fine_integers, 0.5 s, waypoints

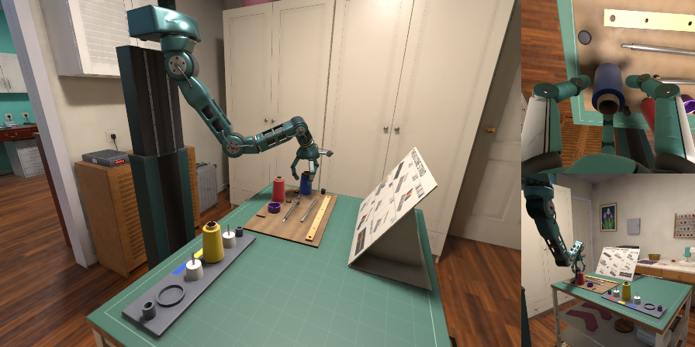R 473 296 88, 0 0 -100, -33 -94 0, 62, tips 0 -39 153, 34 20 153, -34 20 153. Base. Camera 838 -670 452, -50 80 -32, 85 53 0
47319,29570,8791,30967,-5251,-20,6160,0,-3911,15261,3382,1952,15271,-3390,1957,15280,0,0,0

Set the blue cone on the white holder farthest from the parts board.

47308,29562,8307,30986,-5245,17,4893,0,-3011,15261,2582,1552,15271,-2590,1457,15279,0,0,-2
